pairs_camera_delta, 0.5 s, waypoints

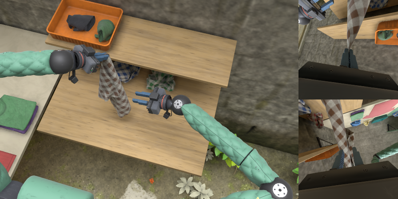R -55 -10 1537, -91 -16 39, -34 83 -44, 27. L -178 -171 1366, 64 -19 75, -63 -69 36, 2. Base. Camera 1705, 1 -46 -89

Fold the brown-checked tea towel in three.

R: position x=-47 y=-19 z=+33 rotation rx=+1.5 ry=-7.0 rz=-5.7 | L: position x=+0 y=+0 z=+0 rotation rx=+0.0 ry=+0.1 rz=+0.1 grip=-2 | base forward=+0 left=+0 turn_left=+0.0
